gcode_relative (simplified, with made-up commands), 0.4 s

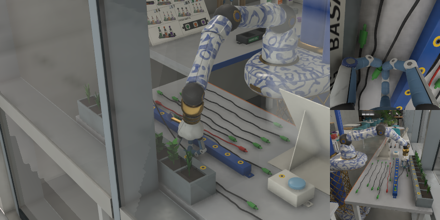R 626 125 9, -4 -17 -98, -97 23 0, 3, tips 0 -16 131, 0 1 131, -10 7 129. Base. Camera 1569 1372 1013, -50 -73 -47, -81 58 -5

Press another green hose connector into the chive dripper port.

G91 G1 X3.8 Y-18.2 Z52.3 A0.3 B0.7 C3.5 S1.9
M100 (thumb) 0.0 -1.4 1.2
M100 (index) 2.0 1.1 2.2
M100 (middle) -2.0 1.0 1.7
